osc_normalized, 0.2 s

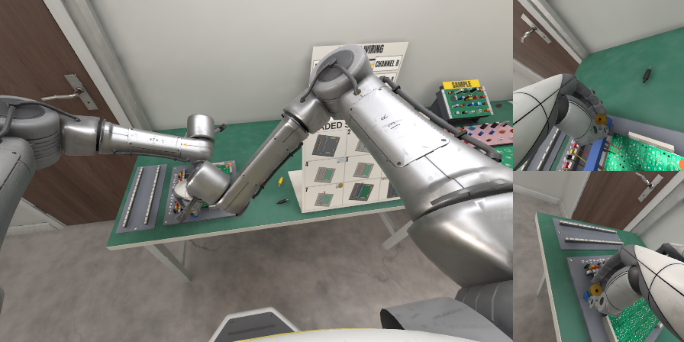R 486 143 45, -1 0 -100, 72 69 -1, 19, tips 16 33 134, 25 68 135, 6 68 136, -11 43 68. L 707 143 45, 0 0 -100, -72 -70 0, 18, tips 16 -33 134, 26 -67 135, 7 -68 135, -11 -44 66. Base. Camera 135 -12 598, 65 -10 -75, -15 -99 0

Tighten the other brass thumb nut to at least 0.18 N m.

[0.000, 0.003, -0.001, 0.005, 0.003, -0.711, 0.93, 0.000, 0.000, 0.000, 0.002, -0.007, -0.004, 0.000, 0.000, 0.000, 0.000, 0.000, -0.006, 0.000, 0.003, -0.002, -0.005, 0.005, -0.710, 0.94, 0.000, 0.000, 0.000, 0.000, 0.000, 0.000, 0.000, 0.000, 0.000, 0.000, -0.006, -0.018, 0.000, 0.000, 0.000]
